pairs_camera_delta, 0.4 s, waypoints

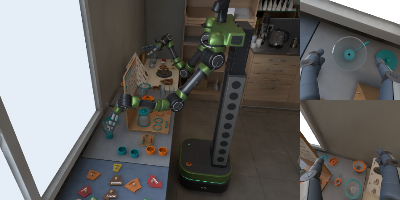R -34 -417 1987, -90 43 -3, -27 -50 82, 126, tips 0 -75 146, 12 74 147, -12 74 147. L -266 142 1568, -49 77 40, -11 -51 85, 124, tips 0 71 145, 12 -70 147, -12 -70 147. Base. Camera 1075, -1 -85 -52

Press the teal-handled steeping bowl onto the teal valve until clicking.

R: position x=+0 y=+0 z=+0 rotation rx=-0.1 ry=+0.0 rz=+0.0 thumb thumb_x=+0 thumb_y=+0 thumb_z=+0 | L: position x=-17 y=+35 z=+21 rotation rx=-0.1 ry=+0.0 rz=+0.0 grip=-12 thumb thumb_x=+0 thumb_y=-4 thumb_z=+0 index index_x=+0 index_y=+4 index_z=+0 middle middle_x=+0 middle_y=+4 middle_z=+0 | base forward=+0 left=+0 turn_left=+0.0
